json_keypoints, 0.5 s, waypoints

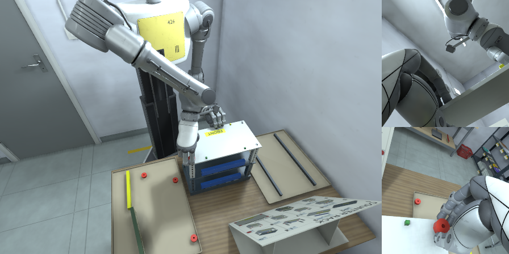R 616 -146 273, 0 0 -100, 73 -68 0, 18, tips 16 34 134, 25 68 135, 7 67 135, -11 43 65. L 535 32 270, 97 -24 -9, -9 2 -100, 25, tips 11 -2 133, 22 -43 120, 5 -43 116, -11 -43 113. Base. Camera 1000 -354 871, -62 34 -71, 50 87 -2
{"right": {"points": [616.0, -146.5, 392.9, 601.8, -133.3, 273.0, 629.4, -159.0, 272.8], "thumb": [15.8, 33.6, 133.7], "index": [25.4, 68.2, 135.2], "middle": [7.0, 66.6, 134.6], "ring": [-10.7, 43.5, 65.4]}, "left": {"points": [419.3, 61.4, 281.4, 533.1, 32.8, 247.8, 537.3, 31.8, 292.4], "thumb": [10.7, -1.9, 133.5], "index": [21.7, -42.5, 120.1], "middle": [5.4, -43.5, 116.2], "ring": [-11.1, -42.7, 112.8]}, "base": [0.0, 0.0, 0.000]}

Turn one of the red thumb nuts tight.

{"right": {"points": [616.8, -145.1, 393.3, 618.1, -133.3, 273.3, 614.6, -155.6, 273.2], "thumb": [16.8, 49.9, 128.3], "index": [23.8, 58.2, 132.2], "middle": [6.3, 60.2, 132.2], "ring": [-10.7, 44.6, 61.4]}, "left": {"points": [419.8, 62.2, 280.3, 533.6, 33.5, 246.9, 537.7, 32.6, 291.0], "thumb": [10.4, -1.0, 133.9], "index": [21.5, -41.6, 119.9], "middle": [5.4, -43.3, 116.1], "ring": [-10.5, -35.9, 113.8]}}
